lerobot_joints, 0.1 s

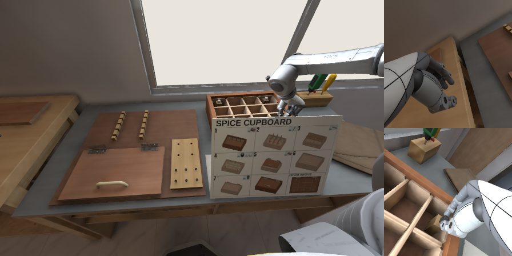R joints 87 82 -107 87 -107 83 -57, 558 -567 105, 0 0 -100, -13 -99 0, 3, tips 16 37 134, 17 64 135, 7 48 68, -11 46 60. L joints 11 79 3 117 66 -77 34, 567 530 222, 0 0 -100, -100 -8 0, 24, tips 15 -30 134, 26 -70 135, 6 -70 136, -11 -44 71. Torso joints 685. Base. Head -13 46. Camera 133 -18 584, 67 -16 -72, -23 -97 0
{"right_j1.pos": 87.5, "right_j2.pos": 82.1, "right_j3.pos": -107.0, "right_j4.pos": 87.0, "right_j5.pos": -106.7, "right_j6.pos": 82.7, "right_j7.pos": -57.1, "right_grip.pos": 3, "right_thumb_x.pos": 16.4, "right_thumb_y.pos": 37.1, "right_thumb_z.pos": 133.9, "right_index_x.pos": 16.9, "right_index_y.pos": 64.0, "right_index_z.pos": 135.2, "right_middle_x.pos": 7.4, "right_middle_y.pos": 48.2, "right_middle_z.pos": 68.2, "right_ring_x.pos": -10.8, "right_ring_y.pos": 46.2, "right_ring_z.pos": 60.4, "left_j1.pos": 11.3, "left_j2.pos": 78.8, "left_j3.pos": 3.1, "left_j4.pos": 116.6, "left_j5.pos": 65.6, "left_j6.pos": -76.6, "left_j7.pos": 34.2, "left_grip.pos": 23, "left_thumb_x.pos": 15.2, "left_thumb_y.pos": -29.9, "left_thumb_z.pos": 133.8, "left_index_x.pos": 26.1, "left_index_y.pos": -70.4, "left_index_z.pos": 135.5, "left_middle_x.pos": 6.5, "left_middle_y.pos": -70.3, "left_middle_z.pos": 135.6, "left_ring_x.pos": -10.6, "left_ring_y.pos": -43.7, "left_ring_z.pos": 71.2, "t1.pos": 684.6, "forward.pos": 0.0, "left.pos": 0.0, "turn_left.pos": 0.0, "pan.pos": -13.1, "tilt.pos": 46.0}

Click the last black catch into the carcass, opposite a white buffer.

{"right_j1.pos": 87.3, "right_j2.pos": 82.1, "right_j3.pos": -107.0, "right_j4.pos": 87.0, "right_j5.pos": -106.8, "right_j6.pos": 82.5, "right_j7.pos": -57.0, "right_grip.pos": 0, "right_thumb_x.pos": 17.4, "right_thumb_y.pos": 47.1, "right_thumb_z.pos": 131.5, "right_index_x.pos": 18.9, "right_index_y.pos": 54.7, "right_index_z.pos": 131.5, "right_middle_x.pos": 7.4, "right_middle_y.pos": 48.2, "right_middle_z.pos": 68.2, "right_ring_x.pos": -10.7, "right_ring_y.pos": 45.4, "right_ring_z.pos": 61.0, "left_j1.pos": 11.3, "left_j2.pos": 78.8, "left_j3.pos": 3.1, "left_j4.pos": 116.6, "left_j5.pos": 65.6, "left_j6.pos": -76.6, "left_j7.pos": 34.2, "left_grip.pos": 23, "left_thumb_x.pos": 14.9, "left_thumb_y.pos": -30.1, "left_thumb_z.pos": 133.8, "left_index_x.pos": 26.1, "left_index_y.pos": -70.4, "left_index_z.pos": 135.5, "left_middle_x.pos": 6.4, "left_middle_y.pos": -70.3, "left_middle_z.pos": 135.6, "left_ring_x.pos": -10.6, "left_ring_y.pos": -43.7, "left_ring_z.pos": 71.3, "t1.pos": 684.6, "forward.pos": 0.0, "left.pos": 0.0, "turn_left.pos": 0.0, "pan.pos": -13.0, "tilt.pos": 46.0}
